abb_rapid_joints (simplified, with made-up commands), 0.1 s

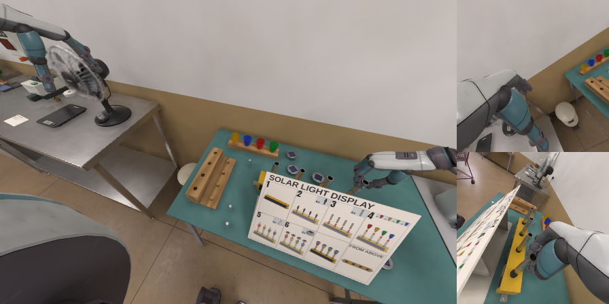R joints 100 74 -93 108 117 -56 -54, 587 -326 214, -3 3 -100, 24 97 3, 6, tips 22 42 153, 35 76 155, 8 61 152. L joints 11 68 55 115 79 -104 7, 441 628 498, 0 0 -100, -100 -1 0, 119, tips 21 14 152, 30 -130 154, 6 -130 154. Torso joints 519. Base. Camera 160 28 689, 62 23 -75, 35 -94 0
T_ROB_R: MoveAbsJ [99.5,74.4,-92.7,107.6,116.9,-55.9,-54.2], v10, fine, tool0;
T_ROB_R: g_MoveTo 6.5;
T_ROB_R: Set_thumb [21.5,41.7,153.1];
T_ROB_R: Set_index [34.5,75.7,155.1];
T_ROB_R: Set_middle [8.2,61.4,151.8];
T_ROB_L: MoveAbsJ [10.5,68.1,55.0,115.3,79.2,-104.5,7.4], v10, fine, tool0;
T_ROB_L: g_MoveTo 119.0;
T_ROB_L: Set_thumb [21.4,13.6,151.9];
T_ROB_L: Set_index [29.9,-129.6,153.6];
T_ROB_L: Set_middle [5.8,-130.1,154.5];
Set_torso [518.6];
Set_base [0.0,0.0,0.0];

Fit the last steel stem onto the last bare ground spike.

T_ROB_R: MoveAbsJ [99.2,74.4,-92.8,107.6,116.5,-55.6,-54.2], v30, fine, tool0;
T_ROB_R: g_MoveTo 0.0;
T_ROB_R: Set_thumb [25.6,54.2,149.6];
T_ROB_R: Set_index [32.0,62.9,151.2];
T_ROB_R: Set_middle [8.2,61.1,151.7];
Set_base [0.0,0.1,0.0];
